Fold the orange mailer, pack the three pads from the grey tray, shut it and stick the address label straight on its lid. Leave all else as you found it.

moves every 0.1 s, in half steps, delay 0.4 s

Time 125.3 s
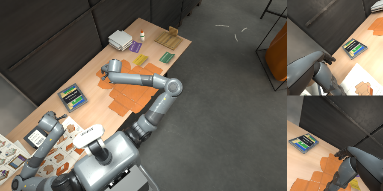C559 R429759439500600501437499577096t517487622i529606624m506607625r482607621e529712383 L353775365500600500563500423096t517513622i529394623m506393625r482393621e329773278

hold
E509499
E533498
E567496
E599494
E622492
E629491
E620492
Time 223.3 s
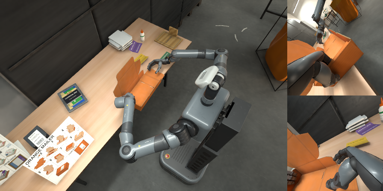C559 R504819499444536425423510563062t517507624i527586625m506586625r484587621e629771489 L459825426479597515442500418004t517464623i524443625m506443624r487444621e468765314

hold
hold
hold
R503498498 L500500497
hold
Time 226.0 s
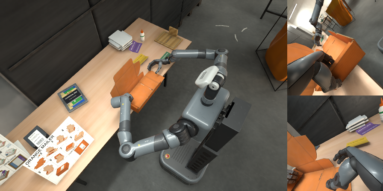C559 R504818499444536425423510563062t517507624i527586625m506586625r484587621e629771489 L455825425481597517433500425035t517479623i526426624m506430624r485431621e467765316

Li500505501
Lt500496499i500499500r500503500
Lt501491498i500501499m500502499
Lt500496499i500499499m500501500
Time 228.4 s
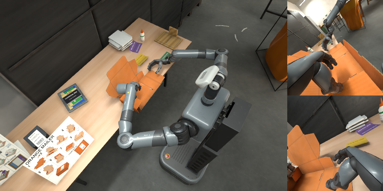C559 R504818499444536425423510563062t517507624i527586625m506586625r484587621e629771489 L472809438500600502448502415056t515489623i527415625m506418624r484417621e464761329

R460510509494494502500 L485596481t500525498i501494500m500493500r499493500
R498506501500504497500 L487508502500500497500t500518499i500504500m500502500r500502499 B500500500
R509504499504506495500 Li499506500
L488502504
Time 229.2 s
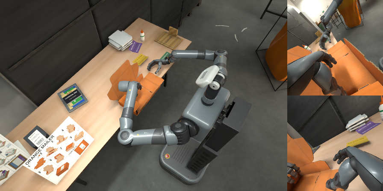C559 R503819499444534424422510562062t517507624i527586625m506586625r484587621e628774489 L473812441496600497447496415082t518507623i528407625m506409625r483409621e464763333

Lt501488501
Lt501489501
Lt500496500
Lt499500500
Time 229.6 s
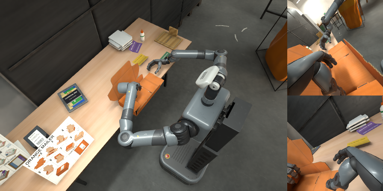C559 R503818499444535424422510562062t517507624i527586625m506586625r484587621e628773489 L472813440498600500447499415076t516505623i527412625m506412625r484412621e464763332

R499500498 L499500498t499502500
hold
Lt500501500
hold
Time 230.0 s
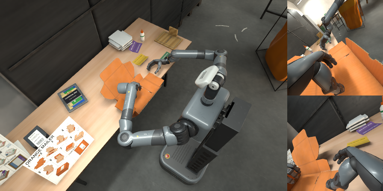C559 R503819499444534424422510562062t517507624i527586625m506586625r484587621e628773489 L472814440499600501447500415065t517493624i527412625m506412625r484412621e464764332

L500498500t500503500i500497500m500497500r500497500
L502482499t500509500i501492500m500492500r499492500
L502460496t500513500i501488500m500487500r499490500
L498436487500498497500t501515498i501488499m500484500r499485500e496466483
R500498500t500497500i500503500m500503500r500502500 L492424474501494492500t500502500i500498500m500498500r500497500
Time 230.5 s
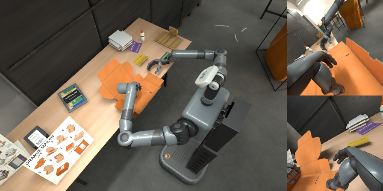C559 R503819499444534425422510562062t517507624i527586625m506586625r484587621e628773489 L472814440499600501447501415066t517494624i527412625m506412625r484412621e464764332

R503482500 L472442453503486483500t500503500i500497500m500497500r500496500
R504464499i500503500r500503500 L454474434504478475500r500499500
R503450498t500495500i500505500m500505500r500505500 L444496424507476471500t500508498i501492498m500492499r499492499
R502442496502500499500t500497500i500503500m500503500r500503500 L442502421507476471500t500501500i500499500m500499500r500499500
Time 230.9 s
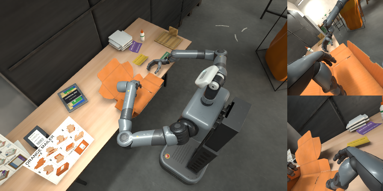C559 R503819499444534425422510562062t517507624i527586625m506586625r484587621e628773489 L473808440499600501447501415087t516505624i528402625m506402625r483403621e464760330

R500442486507498495500t500493500i501507500m500507500r499507500 L443502422507476471500t500504498i500496498m500496499r500495499
R495446469510496490500t500497500i500503500m500503500r500503500 L445502424505476472500m500497499e524492440
R486458449516494481500t500493500i501507500m500507500r499507500 L445502424505476472500t500505498i501495498m500495498r500495499e524486444
R479472434523492477500t500497500i500503500m500503500r500503500 L443502425505474472500t501500500i500499500m500499500r500500501
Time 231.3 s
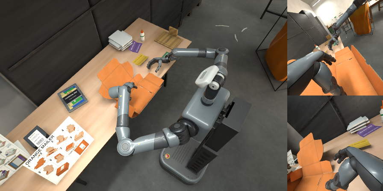C559 R503812499444534425422510562069t516504624i527590625m506590625r484590621e630769489 L465798427515599506461512409096t517511623i529396624m506395625r482396621e466758316

R476480431524492478500t501495499i500505500m500506500r499506500 L447506435506476474500t501503498i500497498m500497498r500497498
R477484433522494480500e477456506 L455508446504478475500t500502499m500498499
R479488432521494478500t500495499i500504500m500505500r500505500 L459510458504480475500t500510495i500499498m500498498r500496497
R478488430523492477500 L458514471506478474500t500512495i501496497m500498499
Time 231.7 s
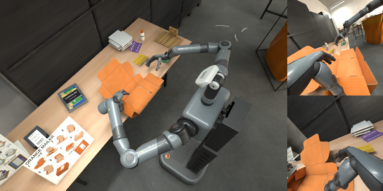C559 R502801492449545426421511561082t516497624i528596625m506596625r483596621e629753491 L453798411533593515482522404096t516515621i529392622m506391623r482391620e471756302

R476490427524492476500t500496499i500503499m500504500r500503500 L456520479507476471500t500504497i501493496m500496498r500497498
R473488423527492476500 L458524485507476471500t500498500i501493496
R475490420527492476500t500498499i500503499m500503500r500503500 L458526493507476471500t500500499i501491495m500496498r500496498
R480492416526492474500 L461526500507474471500i501492495m500497498e501544512
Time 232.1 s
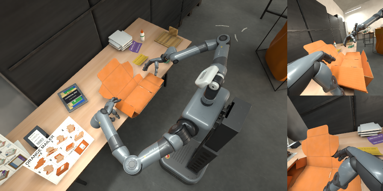C559 R498799479461562433420514559092t517493623i529601625m506601625r483601621e624743493 L444799400546585525501527404096t517517620i529392623m506388622r482389618e475757296

R483496417526492474500t500498499i500502499m500502499r500503499e402514510 L463528506505474472500t500504498i501492494m500496497r500496498e505558514
R486498414526492474500e393506504 L466530511505474472500t500503499i501496496e506556515
R493500413526492474500t500498499i500502499m500502499 L466530514508474473500t500503499i500496496r500498498
R496504410526492474500 L466532514508476473500t500505498i500496497m500497498r500497498e505544521
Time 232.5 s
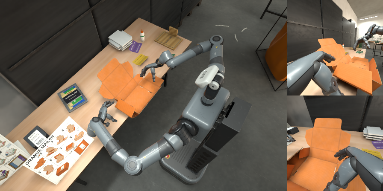C559 R494797461479582446420517557096t517489622i529605624m506606625r482605621e612748497 L434803397558571540527529408096t517522617i530389621m506384620r481385616e475762297

R496508410526492474500t500498499m500502499r500501500 L468530513508476473500t500505497i501495496m500496497r500496497e507544520
R497512409526490474500 L466530514508474473500t500504498r500496497
R499532422522492480500 L466530514506474474500t500504497i500496497m500496497r500496497
R503564444514494485500 L468532513505474472500t500505495i500497498r500497497e507532520
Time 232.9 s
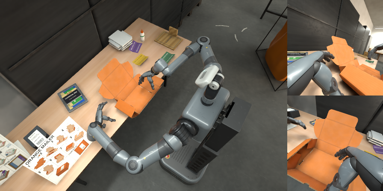C559 R491797443498593463421521557096t517487621i529607623m506608624r482608620e589750497 L427808399563555554550525417096t517525616i530383617m506381617r481381614e476773300

R505588469508498490500t500501501r500498501 L470528513506476474500t500503496i500496497m500497497r500497497e509534520
R505596489500500493500t500505501i500497501m500498500 L476524514506480477500t500502497m500498498
R502582499t500501501i500498501m500498501r500497501 L484516511504486485500t500502498
R501552502496500498500t500503502i500496502m500496502r500495500
